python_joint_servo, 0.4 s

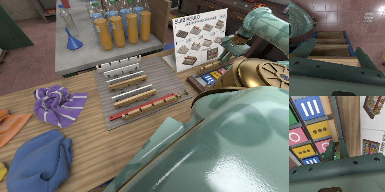R joints 107 123 -96 83 118 -100 -77, 160 -737 931, 11 -5 -99, 92 -38 12, 14. L joints 82 128 -72 117 135 -107 -10, 204 578 1013, 1 0 -100, 58 82 1, 110. Torso joints 285. Base. Head -48 54. Camera 136 -55 1311, 39 -44 -81, -74 -67 0
right.servo_j([1.873, 2.151, -1.678, 1.449, 2.067, -1.743, -1.339])
right.gripper.move(0.014)
left.servo_j([1.436, 2.226, -1.262, 2.047, 2.357, -1.862, -0.175])
left.gripper.move(0.110)
torso.move(0.285)
base.move(0.000, 0.000, 0.000)
head.move(-0.836, 0.943)

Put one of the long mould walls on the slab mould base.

right.servo_j([1.880, 2.148, -1.697, 1.443, 2.055, -1.725, -1.350])
right.gripper.move(0.000)
left.servo_j([1.436, 2.226, -1.263, 2.047, 2.356, -1.861, -0.175])
